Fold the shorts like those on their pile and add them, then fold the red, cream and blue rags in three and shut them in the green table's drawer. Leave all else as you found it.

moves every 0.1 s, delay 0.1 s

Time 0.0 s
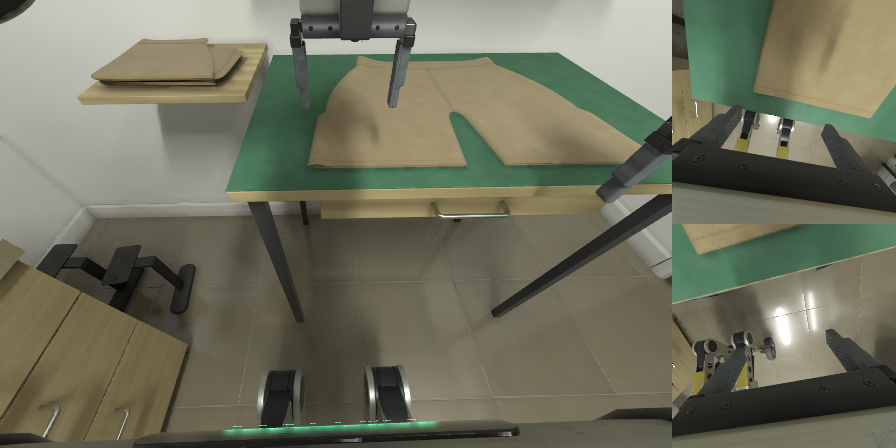C552 R600556306500600500600500503110e627505239 L505543338500600500600500503110e444499301 E498552

hold
E509497
E531490
E564479
E597469
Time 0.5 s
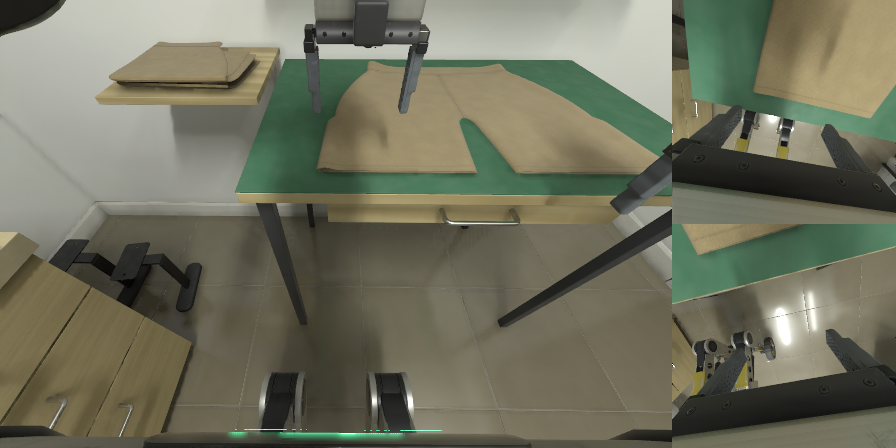C551 R605557299500600500600500497110e628505231 L512543337500600500600500497110e449499304 E502551

E625460
E641454
E644453
E633456
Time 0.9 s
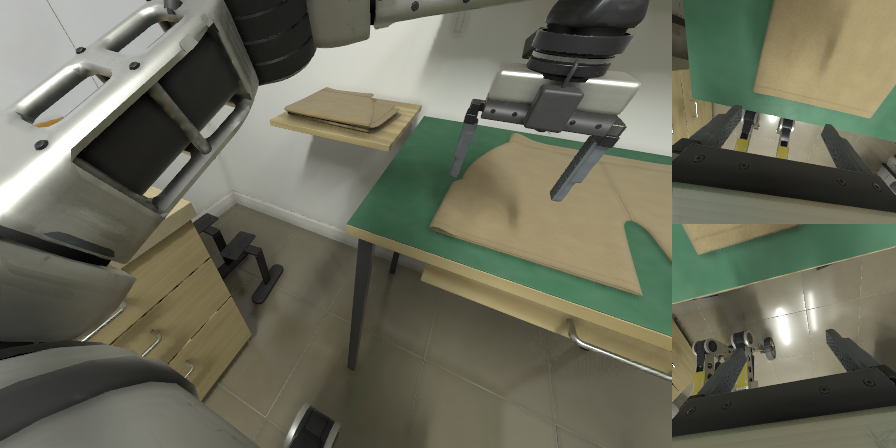C541 R625560237500600500585500448110e611509166 L563547316500600500585500448110e492502318 E532541

E611464
E578475
hold
hold
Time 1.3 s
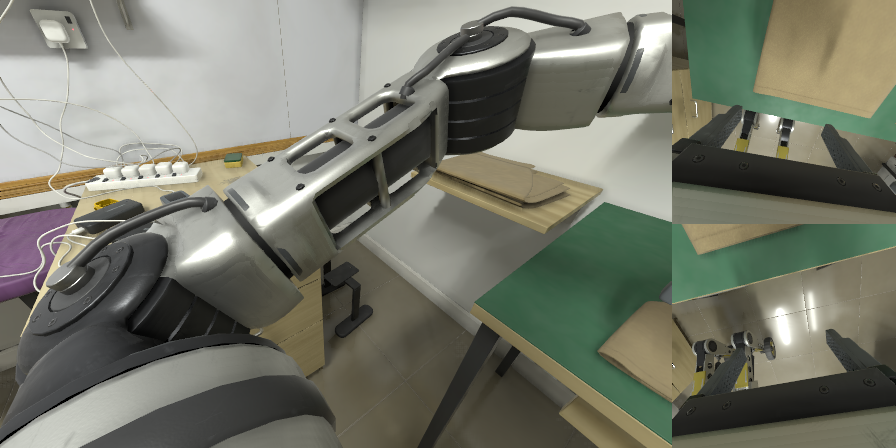C533 R615563180500600500554500416110e572512123 L595550278500600500554500416110e532506312 E558533

hold
hold
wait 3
E495500
E481500
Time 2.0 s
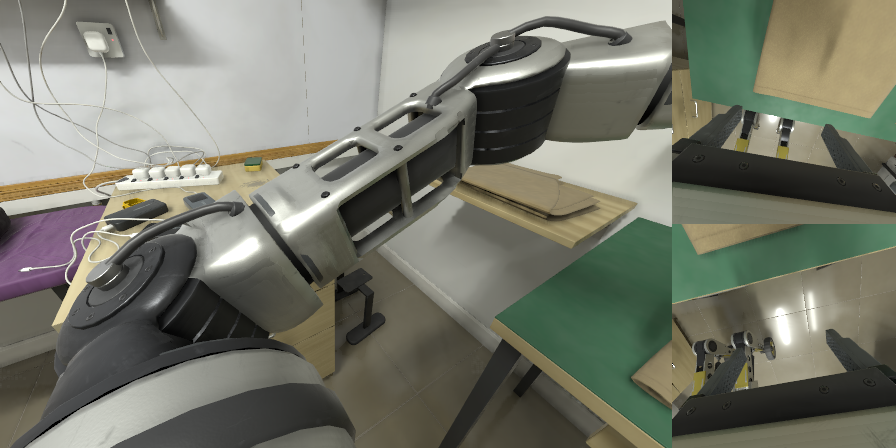C532 R614563176500600500550500414110e568512120 L596550275500600500551500414110e535506311 E560532

E457501
E429502
E401503
E376503
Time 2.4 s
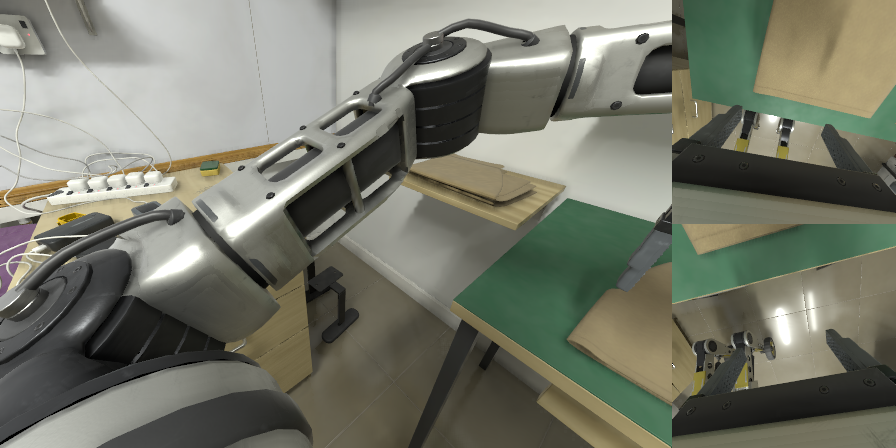C532 R621563198500600500566500425110e587512135 L586550292500600500566500425110e518506316 E549532

E355504
E339504
E329504
E326504
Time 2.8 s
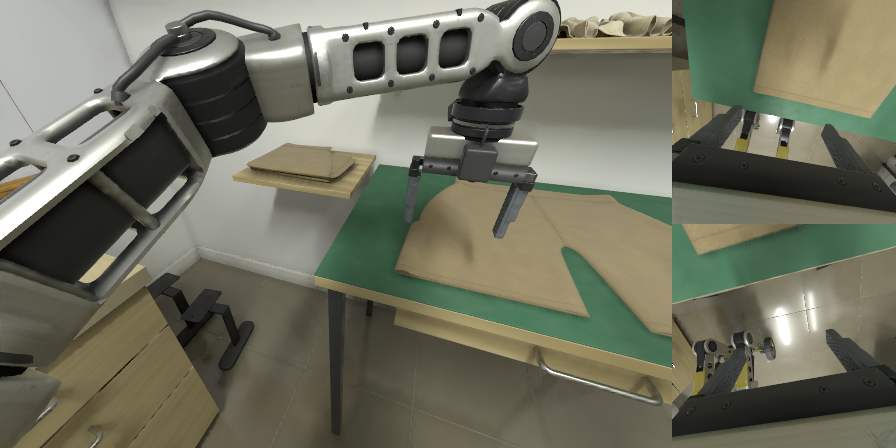C533 R616563274500600500597500477110e625512202 L533550329500600500597500477110e464505310 E514533

E329504
E338504
E353504
E373504
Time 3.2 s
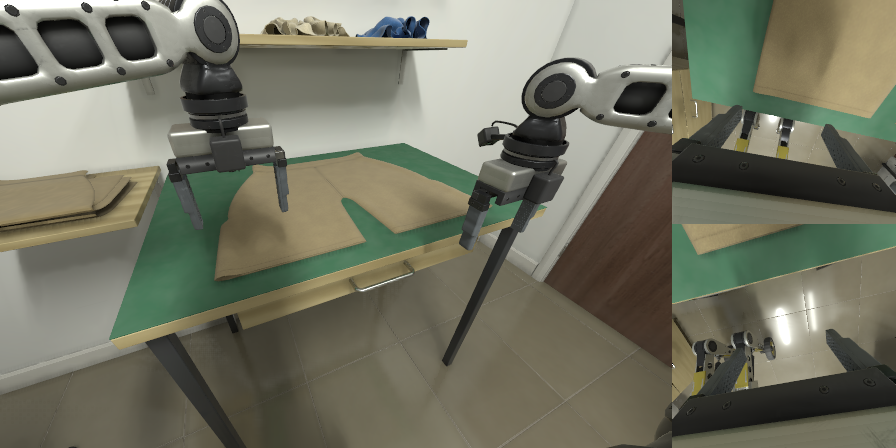C534 R557562339500600500588500547110e611511291 L458549325500600500588500547110e419505265 E472534

E398503
E427502
E457501
hold
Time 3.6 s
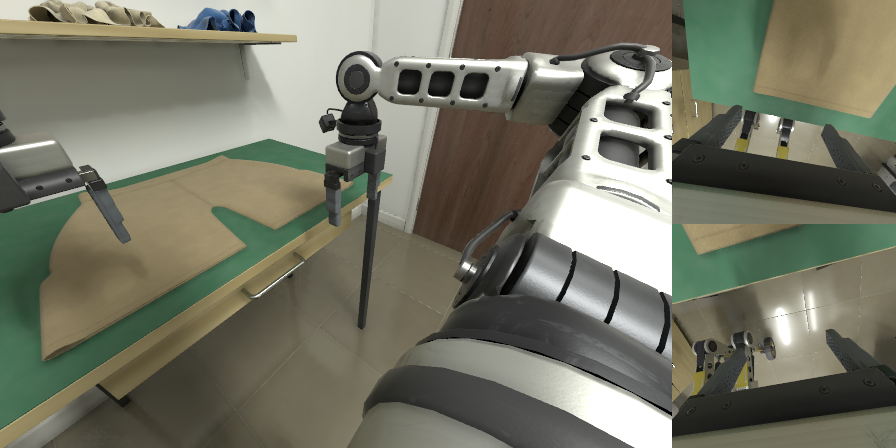C535 R506562352500600500561500580110e575511331 L421549299500600500560500580110e411505228 E448535

hold
hold
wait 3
E502499
E519491
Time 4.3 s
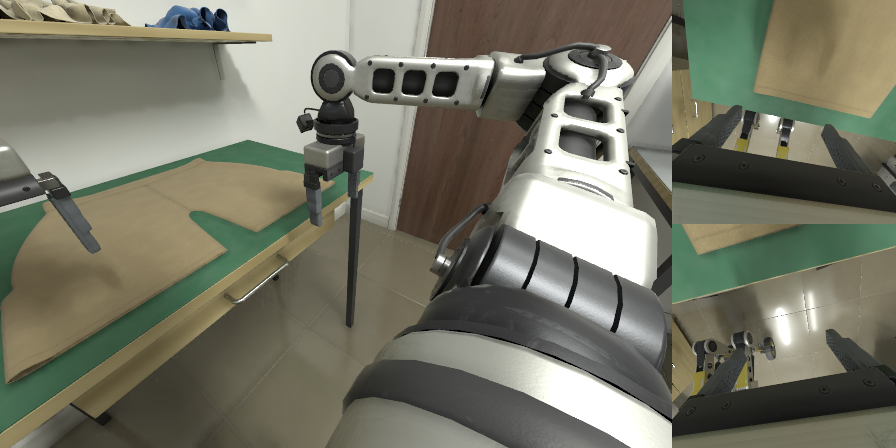C535 R500562352500600500557500582110e570511334 L418549295500600500557500582110e411505224 E445535

E548478
E582462
E607451
E614448
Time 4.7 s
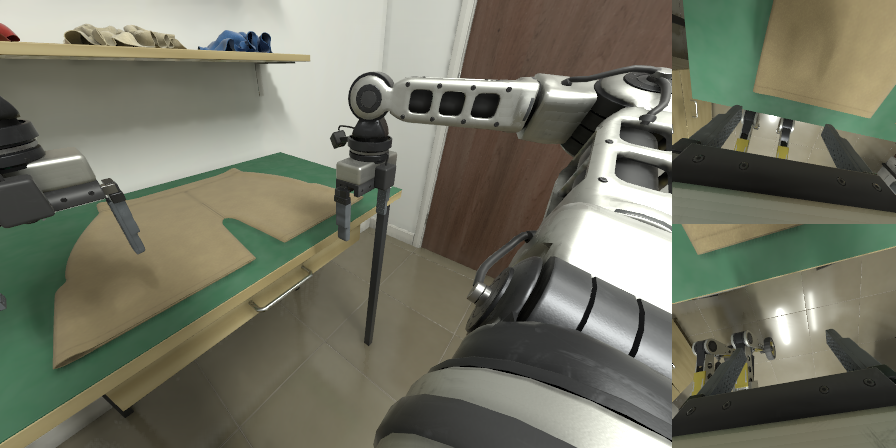C531 R520564350500600500569500572110e586513322 L430551307500600500569500572110e412506238 E454531

E601454
E569468
hold
hold
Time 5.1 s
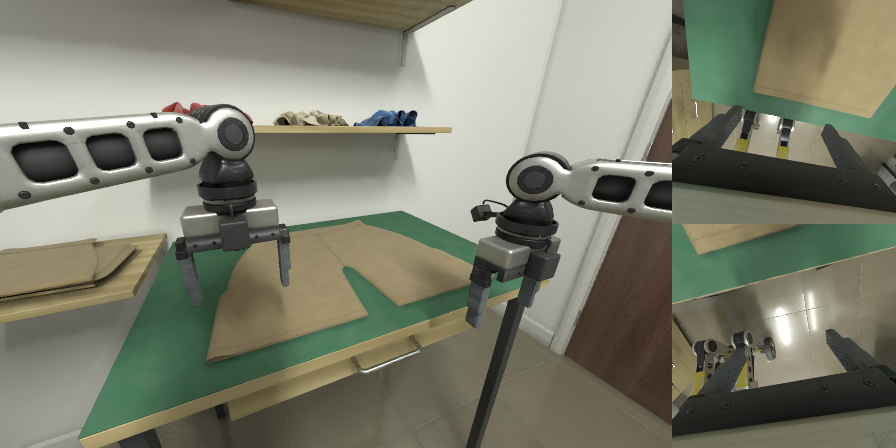C519 R570568330500600500593500536110e618517276 L470555328500600500593500537110e424511273 E479519

hold
hold
hold
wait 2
R500498500 L500498500
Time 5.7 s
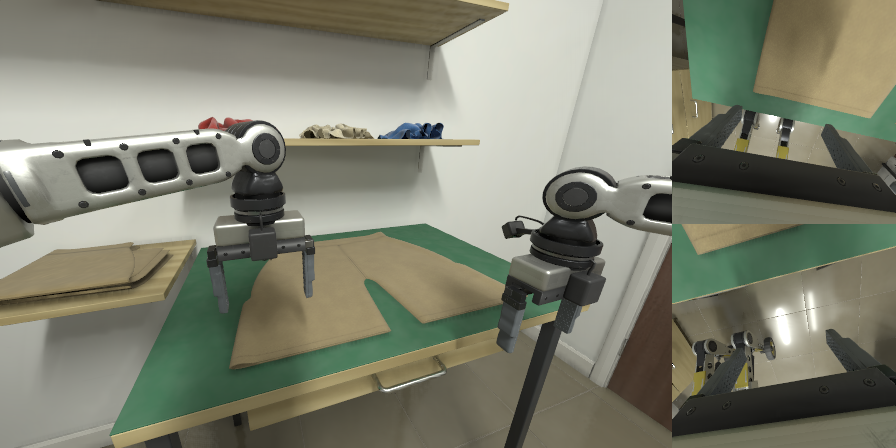C518 R575569326500600500595500532110e620518270 L475556330500600500595500532110e427511277 E482518

R500495500e500495500 L500495500e500495500
R500490500e500489500 L500490500e500489500
R500485500e500484500 L500485500e500484500
R500481500e500481500 L500480500e500481500
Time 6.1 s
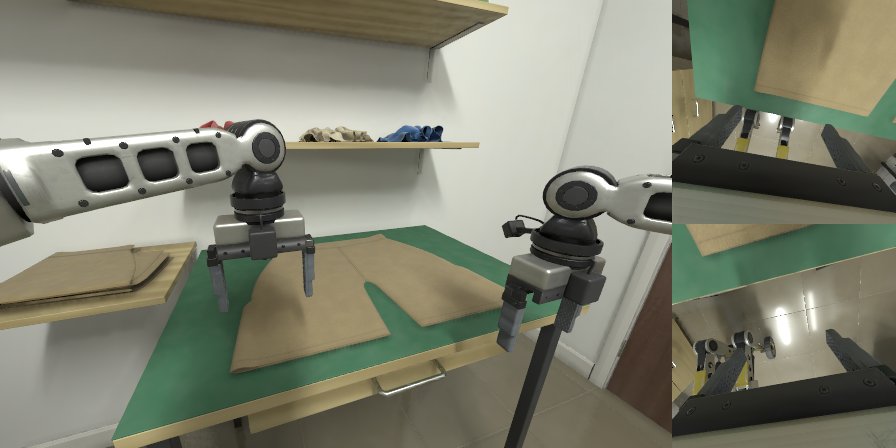C518 R575569326500600500595500532110e620518270 L475555330500600500595500532110e427512277 E482518

R500476500e500478500 L500476500e501478500
R500474500e499476500 L500474500e501477500
R500475500e499477500 L500475500e501477500
R500478500e500479500 L500478500e500478500
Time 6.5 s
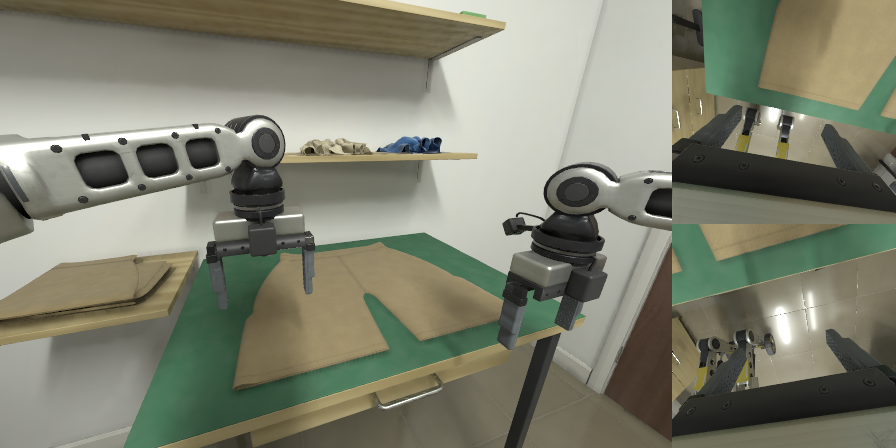C518 R575567326500600500595500532110e620518270 L475554330500600500595500532110e427512277 E482518

R500479500e500479500 L500480500e500479500
R500479500e500479500 L500479500e500479500
R500480500e500479500 L500480500e500480500
R500479500e500479500 L500479500e500480500
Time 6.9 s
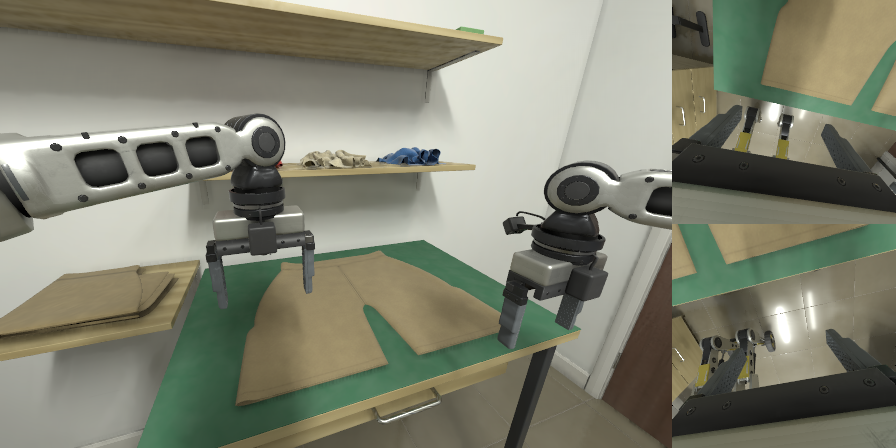C518 R575567326500600500595500532110e620518270 L475554330500600500595500532110e427512277 E482518

R500480500e500480500 L500480500e500480500
R500480500e500480500 L500480500e500480500
R500481500e500481500 L500481500e500480500
R500481500e500481500 L500482500e500481500
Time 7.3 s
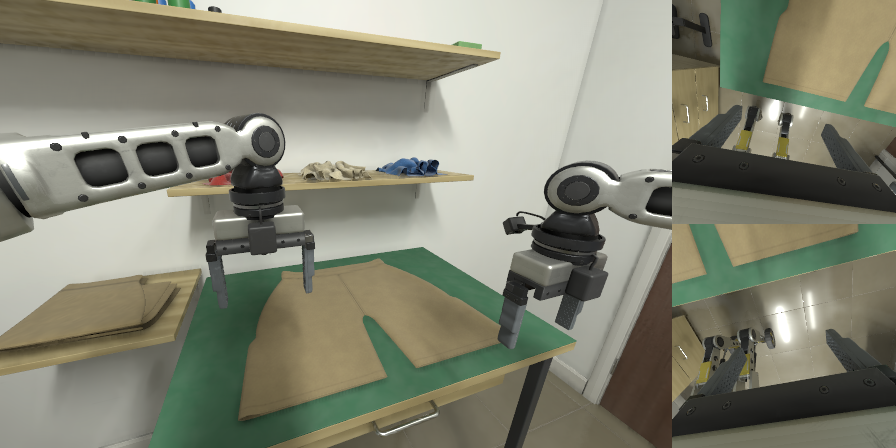C518 R575567326500600500595500532110e620518270 L475554330500600500595500532110e427512277 E482518

R500482500e500481500 L500482500e500481500
R500480500e500480500 L500480500e500480500
R500480500e500480500 L500480500e499480500
R500480500e500480501 L500480500e500480500
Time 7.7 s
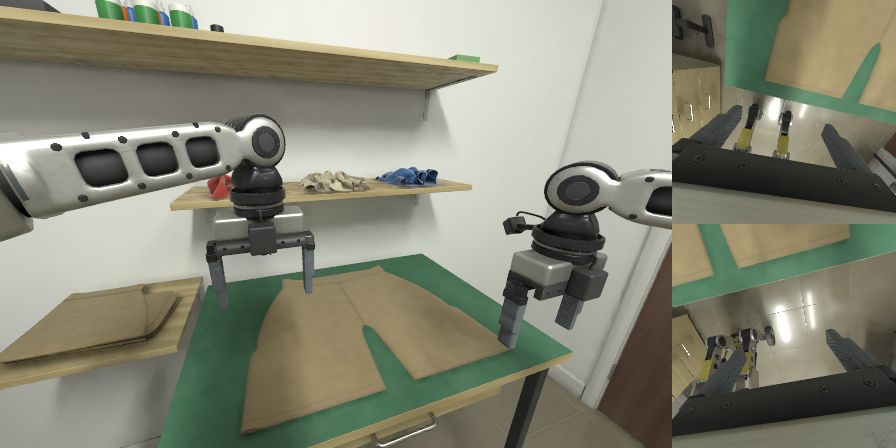C518 R575567326500600500595500532110e620518270 L475554330500600500595500532110e427512277 E482518

R500480500e500480500 L500480500e500480500
R500480500e500480500 L500480500e500480500
R500480500e500480500 L500480500e500480500
R500481500e500480500 L500480500e500480500
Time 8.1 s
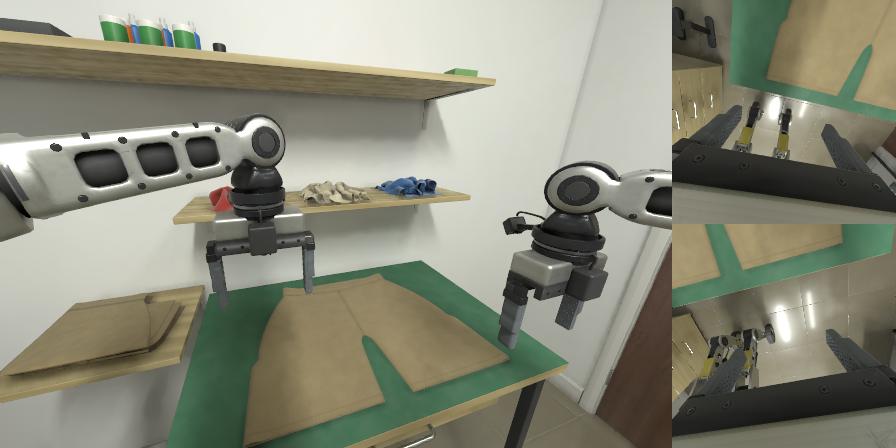C518 R575567326500600500595500532110e620518270 L475554330500600500595500532110e427512277 E482518

R500480500e500480500 L500479500e500480500
R500480500e500480500 L500480500e500480500
R500481500e500481501 L500482500e499481500
R500486500e501483501 L500486500e498482501
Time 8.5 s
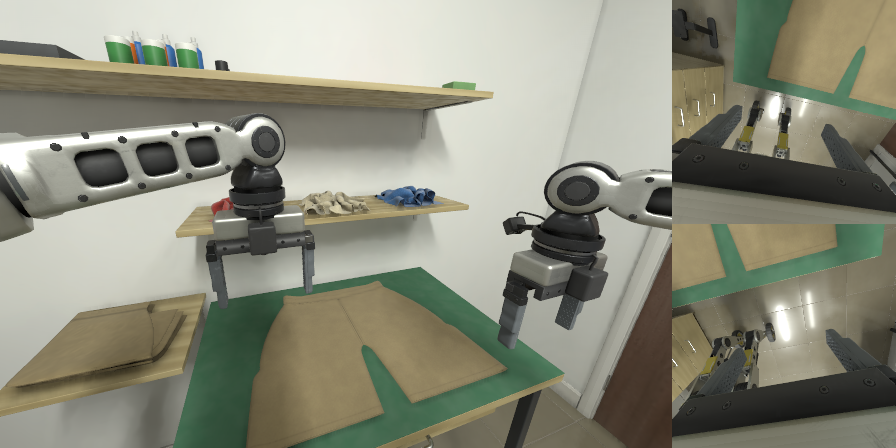C518 R575567326500600500595500532110e620518270 L475554330500600500595500532110e427512277 E482518

R500491500e501488501 L500491500e498487501
L500496500
R500499500
hold
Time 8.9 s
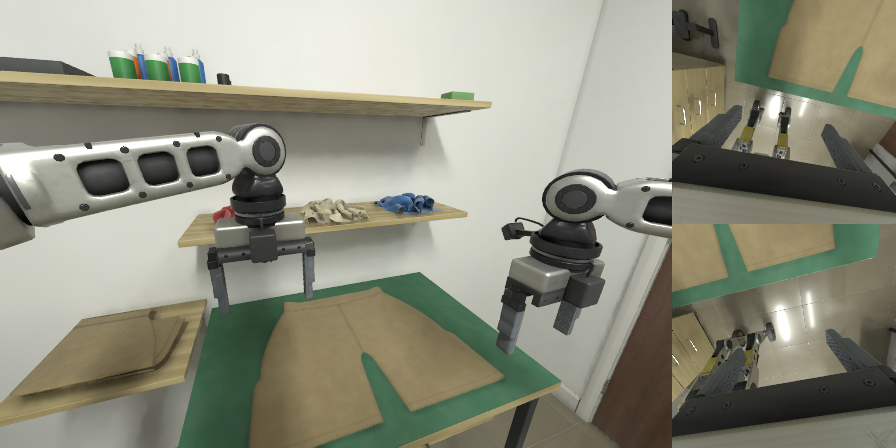C518 R575570326500600500595500532110e620518270 L475556330500600500595500532110e427512277 E482518

hold
R500499500
E501501
E510514
E529541
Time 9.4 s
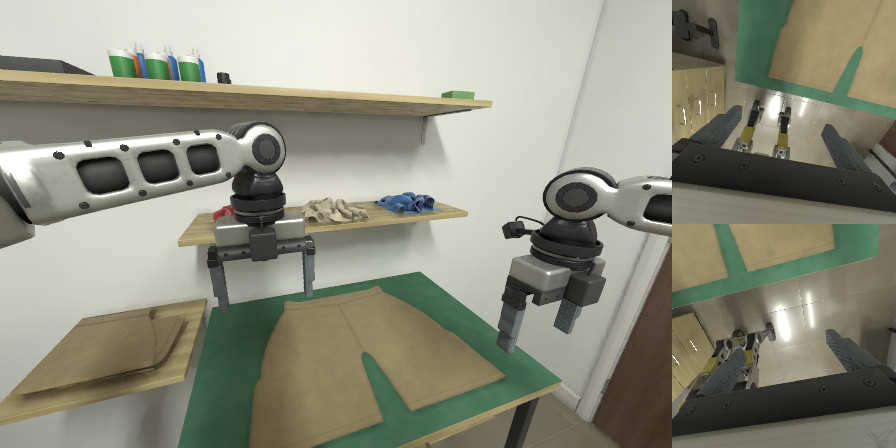C518 R575569326500600500595500531110e620518270 L475556330500600500595500532110e427512277 E482518

E554575
E575605
E586620
E584618
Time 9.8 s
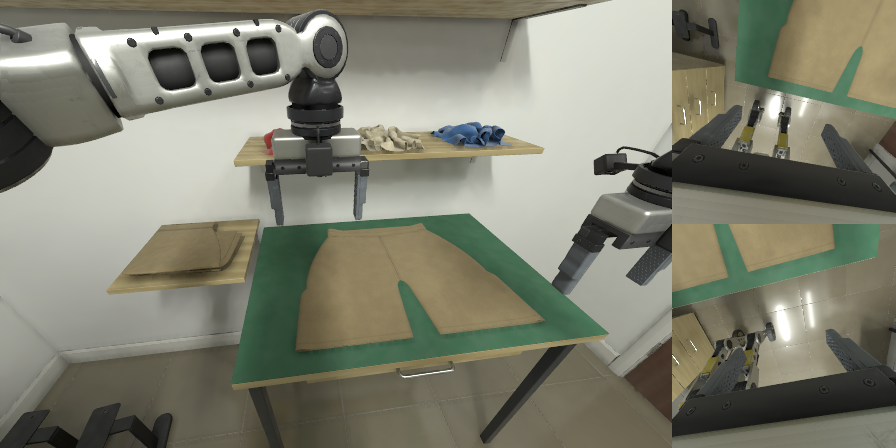C536 R596562309500600500600500509110e627511244 L499549335500600500600500509110e440505294 E495536

E569597
E545563
hold
hold
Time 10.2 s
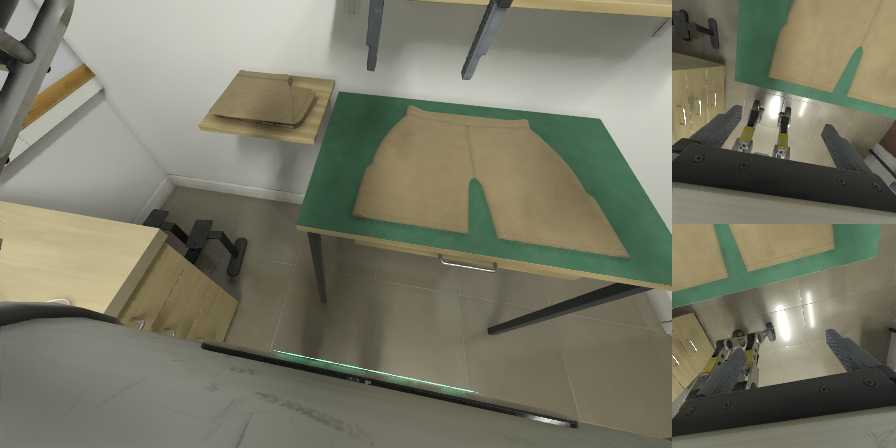C559 R614554284500600500598500481110e626503213 L529541336500600500598500481110e461497314 E511559

hold
hold
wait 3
B500500497
B501500490
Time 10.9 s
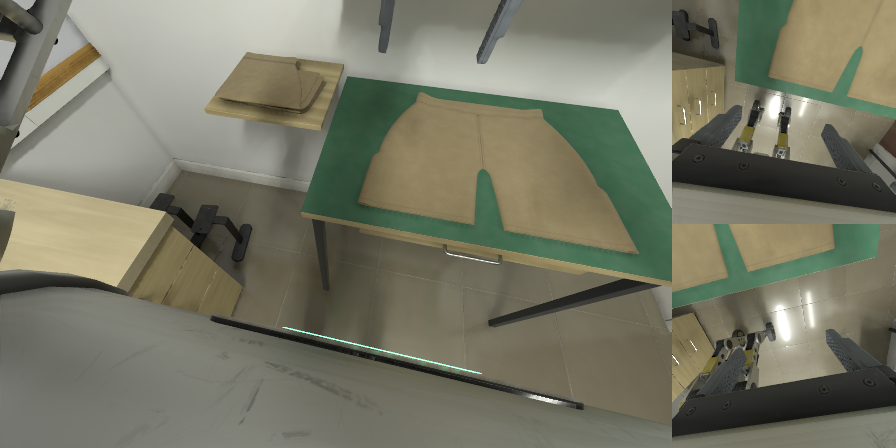C560 R615554282500600500598500479110e626503211 L531541336500600500598500479110e462497315 E512560

B502500481
B503500473
L501500500 B504500465
R501500499 B505500458
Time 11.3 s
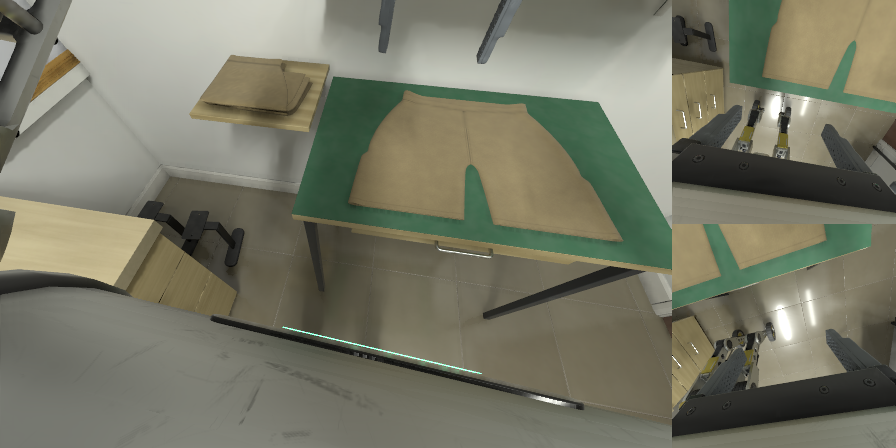C560 R615554282500600500598500479110e626503212 L531541336500600500598500479110e461497314 E512560

B505500451
B506500444
B507499438
L501500500 B507499433
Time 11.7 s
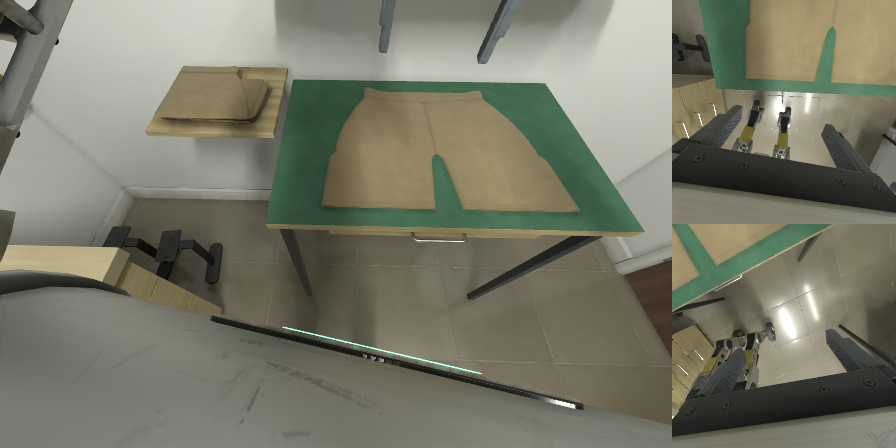C560 R615554282500600500598500479110e626503213 L531541336500600500598500479110e461497314 E512560

B507499428
R500500499 B508500424
B509500421
L500500500 B509499418
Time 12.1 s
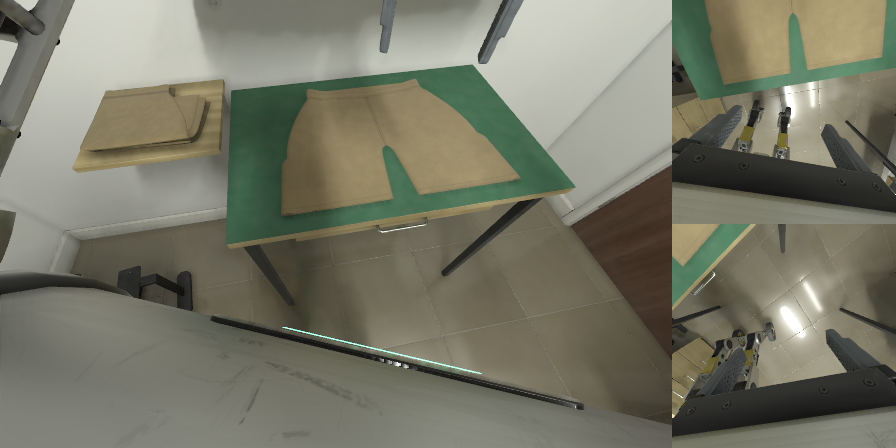C560 R615554282500600500598500479110e626503214 L531541336500600500598500479110e460497314 E512560

B509499416
R501500499 B509499415
B509500415
B509499416
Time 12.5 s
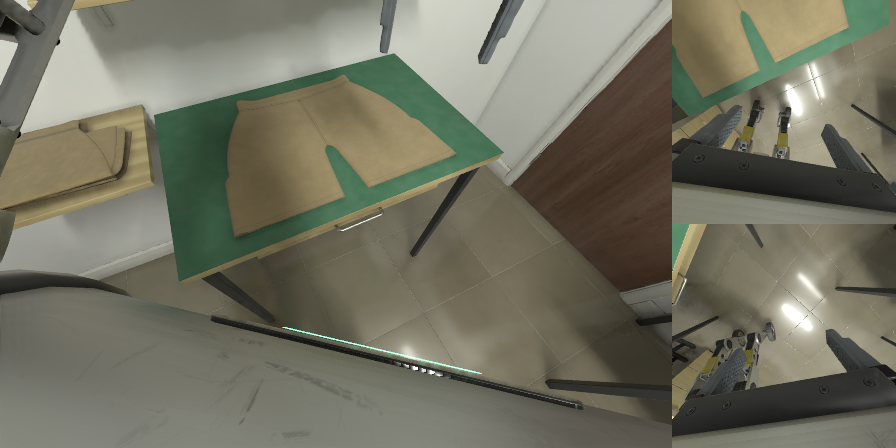C560 R615554282500600500598500479110e626503214 L531541336500600500598500479110e460497313 E512560

B509499417
B509499419
B508500422
B507500426
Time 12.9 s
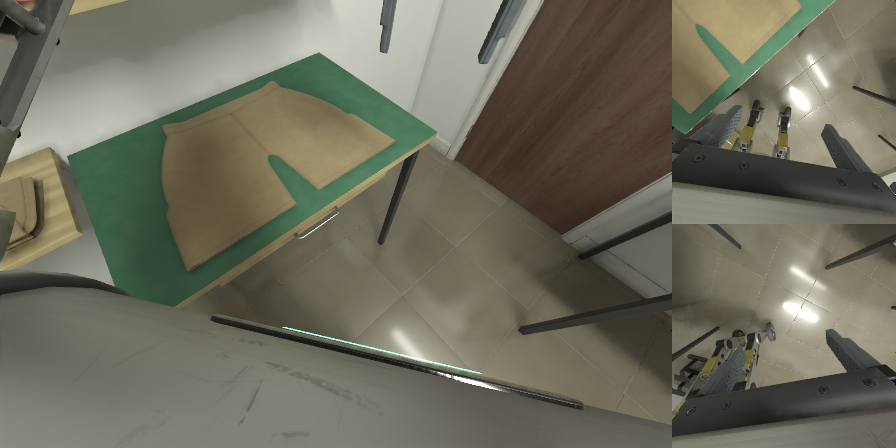C560 R615554282500600500598500479110e626503214 L531541336500600500598500479110e460497313 E512560

B507500431
B507499436
B507499442
B506500448
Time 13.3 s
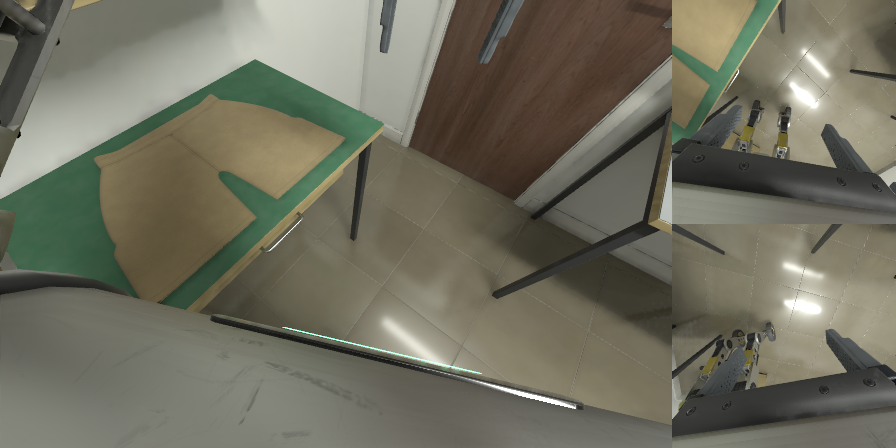C560 R615554282500600500598500479110e626503213 L531541336500600500598500479110e461497314 E512560

R499500500 B505500454
B504500461
L499500500 B503500470
R500500501 B502500478
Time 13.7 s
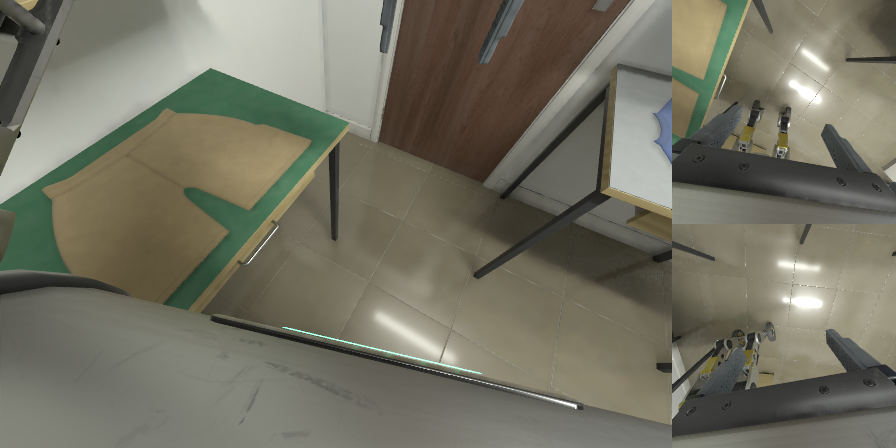C560 R615554282500600500598500479110e626503212 L531541336500600500598500479110e462497314 E512560

B501500486
L499500501 B501500493
B506500499
B516500500
